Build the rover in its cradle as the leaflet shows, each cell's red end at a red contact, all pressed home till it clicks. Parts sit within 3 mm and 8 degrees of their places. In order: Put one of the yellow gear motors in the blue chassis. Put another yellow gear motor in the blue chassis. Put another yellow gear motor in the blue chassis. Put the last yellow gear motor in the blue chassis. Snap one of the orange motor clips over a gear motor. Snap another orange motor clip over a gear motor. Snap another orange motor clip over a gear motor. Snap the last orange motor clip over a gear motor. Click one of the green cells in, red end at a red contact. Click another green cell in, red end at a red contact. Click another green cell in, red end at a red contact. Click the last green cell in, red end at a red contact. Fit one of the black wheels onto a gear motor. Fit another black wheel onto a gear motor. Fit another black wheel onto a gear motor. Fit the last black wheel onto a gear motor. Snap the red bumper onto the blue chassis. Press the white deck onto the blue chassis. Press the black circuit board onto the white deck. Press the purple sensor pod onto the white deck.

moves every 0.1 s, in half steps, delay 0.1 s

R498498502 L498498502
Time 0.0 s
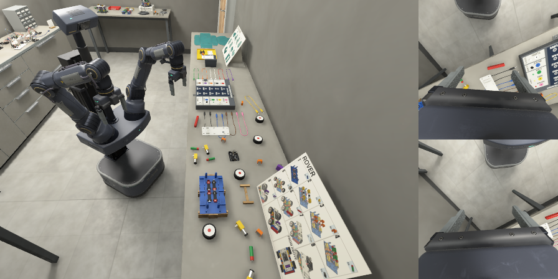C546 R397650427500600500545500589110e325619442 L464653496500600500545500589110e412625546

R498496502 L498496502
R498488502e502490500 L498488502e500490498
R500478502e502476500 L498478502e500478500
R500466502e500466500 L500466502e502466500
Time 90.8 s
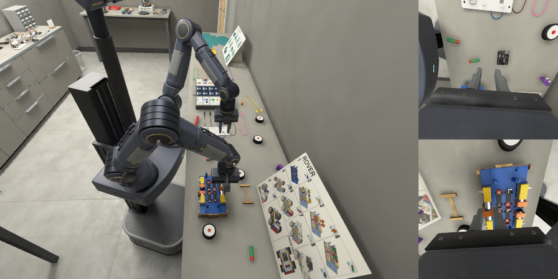C546 R527693359500600500400500494024e477579336 L529670428500600500600500505029e482569475

R498522500
R498518500
R498518500
R500518500
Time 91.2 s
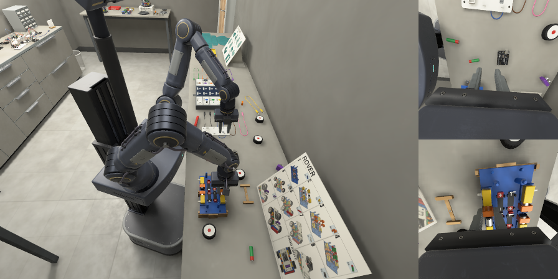C546 R527700359500600500400500494024e481581337 L529670428500600500600500505029e482569475

R498520500
R498522500
R498524500
R498526500
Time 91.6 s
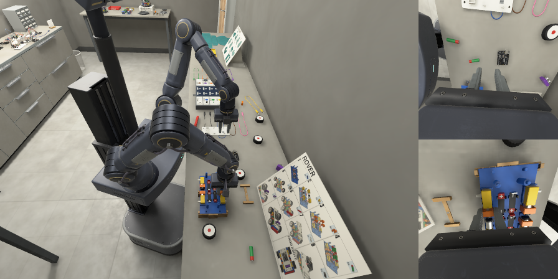C546 R527702359500600500400500494024e483583337 L529670428500600500600500505029e483569475

R498526500500500500500
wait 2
R498516500
R498508500
R498504500
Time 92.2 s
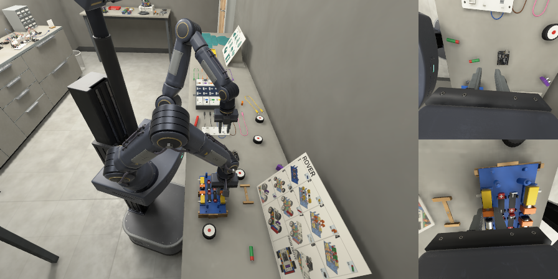C546 R527702359500600500400500494024e483583338 L529670428500600500600500505029e483569475

R498500500500500500510
R498500500500500500506
hold
hold
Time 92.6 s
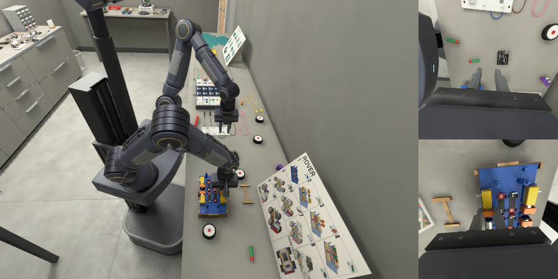C546 R527702359500600500400500494024e483583337 L529670428500600500600500505029e482569475

hold
hold
R498496500 L498500502
R498488500 L501500512500498500500
R498474500 L508502529500496500503
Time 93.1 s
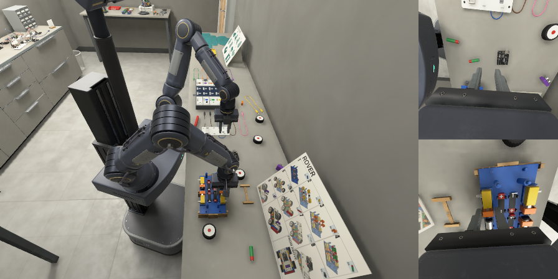C546 R527702359500600500400500494030e483583337 L529670428500600500600500505029e482569475

R498452500 L517506553500488500500
R496434498 L526508576500480500505
R488416491 L533508596500472500500
R477410481 L534510602500470500500
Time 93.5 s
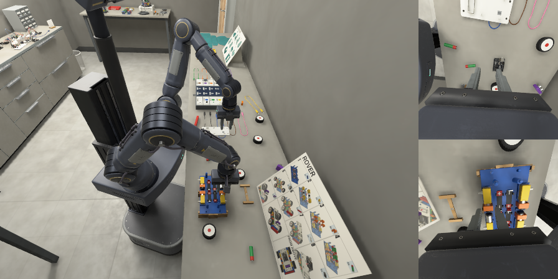C546 R526693359500600500400500494030e477578336 L533671438500600500599500514034e480569477

R464416468 L534510602500468498500
R454422459 L536510604500468498505
R449424453 L536510606502468500500
R447426453 L536510604502470500500
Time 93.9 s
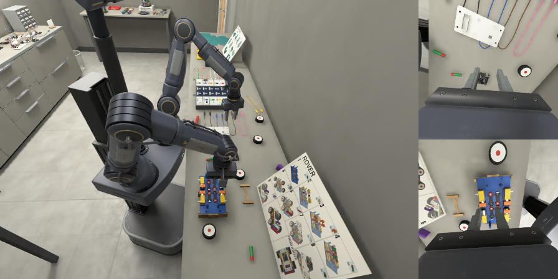C546 R520675353500600500400500494030e460571331 L540673461500600499593500536039e479569480

R449428453 L536510604502470500500
R448430455 L534510604500470498504
R452434455 L534512604500468498500
R458442462 L536510604502468500500
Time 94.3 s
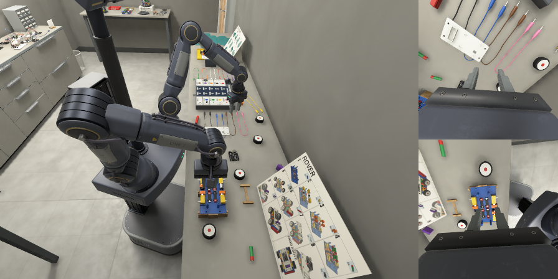C546 R510661344500600500400500494030e440567327 L547675480500600500584501554044e484572483

R471460474 L536510602502470500500e538530528
R481474483 L536510602500470498500
L536510606500468498500
R494496498 L534510604500468500500
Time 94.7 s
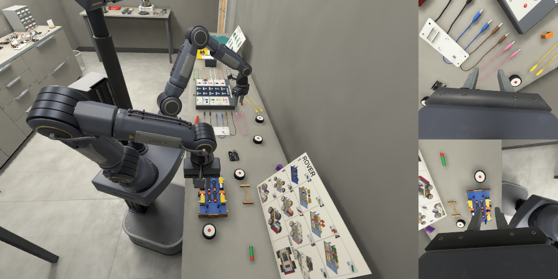C546 R503650337500600500400500494030e429566326 L556678505500600500568500574043e492578488

L534510604502468500500
L536510604502470500500
L536510602500470498500
L536512602500470498500
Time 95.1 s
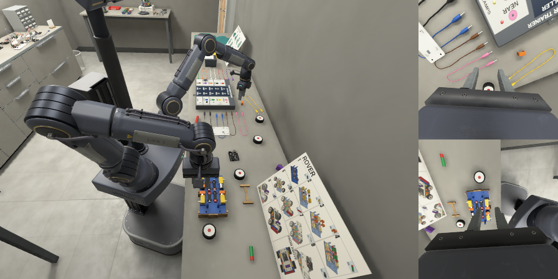C546 R502650337500600500400500494030e429566326 L564681528499600500549500587043e502589495

L534514602502470498500
L533518598502470500500
L524538571502474498500
L518562545502480498500
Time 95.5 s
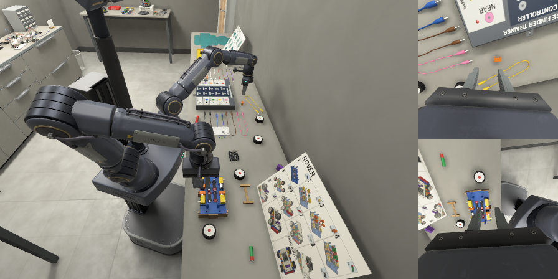C546 R502650337500600500400500494030e429566326 L572684550499600499528501596043e512607503

L509556523502488498500
L502538508
L498514500
L498504498500500500500
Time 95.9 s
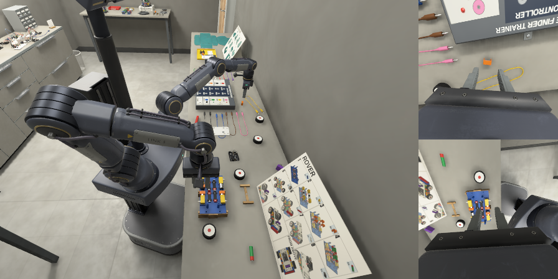C546 R502650337500600500400500494030e429566326 L574695556500600500518500598043e515620507

hold
hold
hold
hold
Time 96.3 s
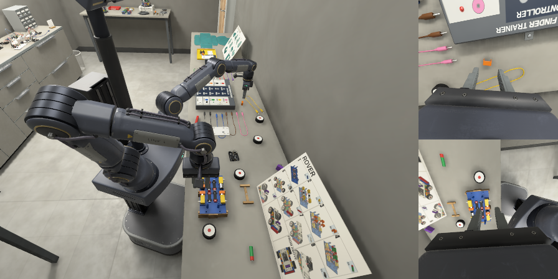C546 R502650337500600500400500494030e429566326 L574697556500600500518500598043e516621507

L498496498
hold
R496500498 L498496498
L496496498
hold
R498500498
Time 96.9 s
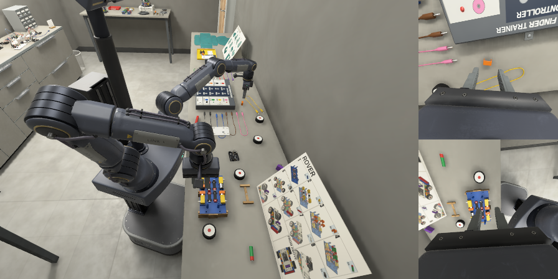C546 R502650337500600500400500494030e429566326 L574696556500600500518500598043e516620507

L498504498
L496516496500502500500
L494536496
L492556496500504498500
